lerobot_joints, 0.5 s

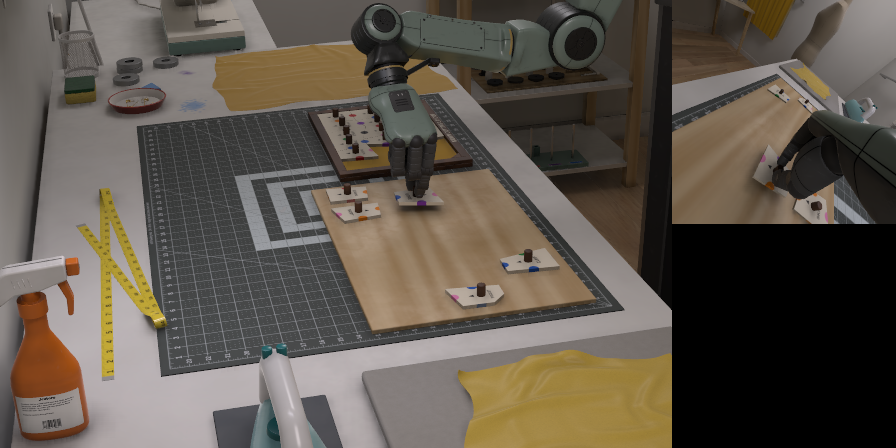R joints 30 22 82 38 -104 -85, 575 -149 51, 0 0 -100, 44 90 0, 0, tips 20 42 148, 22 68 150, 8 53 78, -13 50 70. Torso joints 779. Base. Camera 1790 1010 795, -60 -67 -44, -73 68 -5
{"j1.pos": 30.4, "j2.pos": 22.3, "j3.pos": 82.1, "j4.pos": 38.3, "j5.pos": -103.8, "j6.pos": -84.6, "grip.pos": 0, "thumb_x.pos": 19.5, "thumb_y.pos": 42.3, "thumb_z.pos": 148.3, "index_x.pos": 21.6, "index_y.pos": 68.4, "index_z.pos": 150.0, "middle_x.pos": 8.0, "middle_y.pos": 52.6, "middle_z.pos": 77.6, "ring_x.pos": -13.4, "ring_y.pos": 49.7, "ring_z.pos": 69.5, "t1.pos": 779.2, "forward.pos": 0.0, "left.pos": 0.0, "turn_left.pos": 0.0}

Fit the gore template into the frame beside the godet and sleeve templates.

{"j1.pos": 34.1, "j2.pos": 15.9, "j3.pos": 95.9, "j4.pos": 36.2, "j5.pos": -99.0, "j6.pos": -65.8, "grip.pos": 0, "thumb_x.pos": 20.7, "thumb_y.pos": 52.1, "thumb_z.pos": 145.2, "index_x.pos": 23.4, "index_y.pos": 59.3, "index_z.pos": 146.5, "middle_x.pos": 8.0, "middle_y.pos": 53.6, "middle_z.pos": 75.6, "ring_x.pos": -13.4, "ring_y.pos": 50.7, "ring_z.pos": 67.5, "t1.pos": 779.2, "forward.pos": 0.0, "left.pos": 0.0, "turn_left.pos": 0.0}
